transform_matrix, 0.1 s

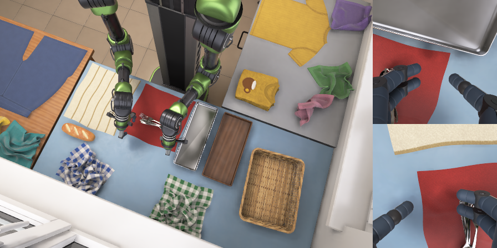R 431 -59 63, 0 1 -100, -100 -1 0, 59, tips 0 -39 137, 12 38 138, -12 38 138. L 437 175 68, 0 0 -100, 99 16 0, 41, tips 0 30 146, 12 -28 147, -12 -28 147. Base. Camera 583 305 1268, -22 -8 -97, -36 93 1
right matrix: 0.005 -1.000 -0.002 0.431 -1.000 -0.005 0.009 -0.059 -0.009 0.002 -1.000 0.063; gripper: 0.059; thumb: 0.000 -0.039 0.137; index: 0.012 0.038 0.138; middle: -0.012 0.038 0.138
left matrix: -0.163 0.987 -0.003 0.437 0.987 0.163 0.002 0.175 0.003 -0.003 -1.000 0.068; gripper: 0.041; thumb: 0.000 0.030 0.146; index: 0.012 -0.028 0.147; middle: -0.012 -0.028 0.147
base: 0.000 0.000 0.000

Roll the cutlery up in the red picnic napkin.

right matrix: 0.003 -1.000 0.000 0.434 -1.000 -0.003 0.002 -0.064 -0.002 0.000 -1.000 0.062; gripper: 0.060; index: 0.012 0.038 0.139; middle: -0.012 0.038 0.139
left matrix: -0.158 0.988 -0.003 0.437 0.988 0.158 -0.001 0.172 0.000 -0.003 -1.000 0.068; thumb: 0.000 0.029 0.146; index: 0.012 -0.029 0.147
